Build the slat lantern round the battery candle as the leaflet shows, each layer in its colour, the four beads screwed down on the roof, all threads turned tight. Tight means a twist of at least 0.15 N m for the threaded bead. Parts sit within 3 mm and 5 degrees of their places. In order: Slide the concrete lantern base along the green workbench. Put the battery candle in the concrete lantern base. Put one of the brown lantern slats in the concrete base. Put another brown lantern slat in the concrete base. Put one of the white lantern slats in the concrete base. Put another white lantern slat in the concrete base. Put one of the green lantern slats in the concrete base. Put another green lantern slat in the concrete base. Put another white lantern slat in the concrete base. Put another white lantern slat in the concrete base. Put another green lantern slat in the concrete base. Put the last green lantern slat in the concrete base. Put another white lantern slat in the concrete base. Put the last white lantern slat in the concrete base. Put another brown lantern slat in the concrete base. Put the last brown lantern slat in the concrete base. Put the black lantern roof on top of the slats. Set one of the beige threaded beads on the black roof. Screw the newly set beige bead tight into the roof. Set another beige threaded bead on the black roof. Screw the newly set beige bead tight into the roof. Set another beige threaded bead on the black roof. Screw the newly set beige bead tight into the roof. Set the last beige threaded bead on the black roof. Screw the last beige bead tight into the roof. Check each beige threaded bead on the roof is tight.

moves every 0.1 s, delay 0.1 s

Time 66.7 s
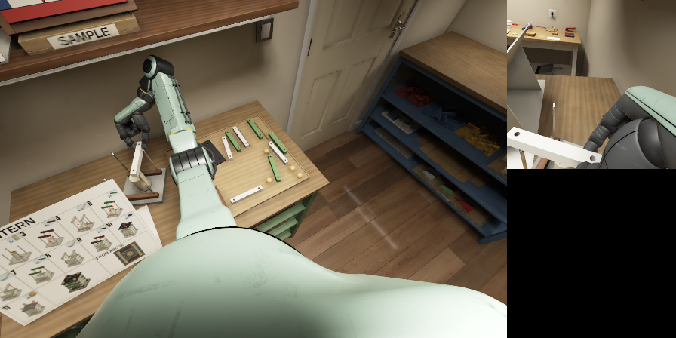C556 R399641366504590457400501493003t520541648i522572650m508554575r486552567e460612321

R500504499501500500500
R499506499
R499508500499500500500
R500509501498500500500
hold
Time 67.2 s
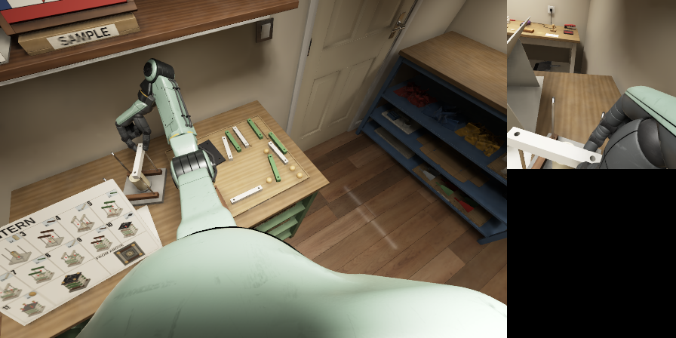C556 R399644366504591458400501493003t520541648i522572650m508554575r486552567e460613321

R501501500
hold
hold
R499501500498500500500
R499503501496500500500
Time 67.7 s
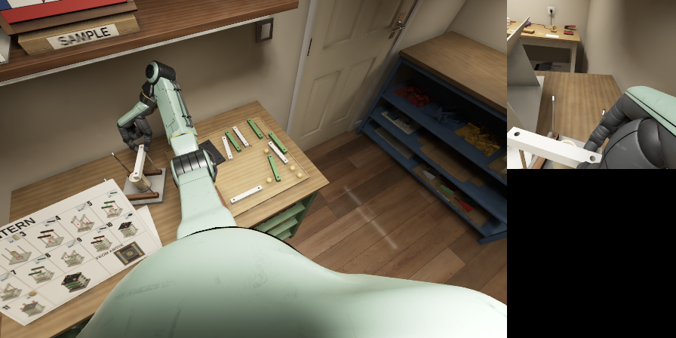C556 R399645366504590457400501493003t520541648i522572650m508554575r486552567e460613321

R500507501
R500510501
R500507500
hold
hold
